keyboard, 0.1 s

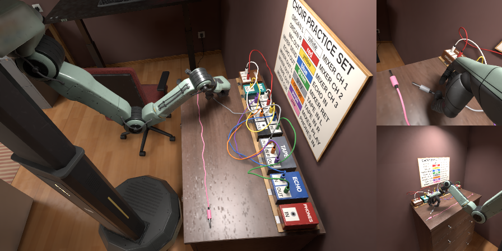R 40 764 833, -13 97 22, 83 -2 56, 10, tips 22 36 128, 23 77 131, 8 52 90, -13 48 79. Base. Camera 797, -9 76 65, 99 12 0

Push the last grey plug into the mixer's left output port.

> a4 f4 w6 x1 index 0 -1 0
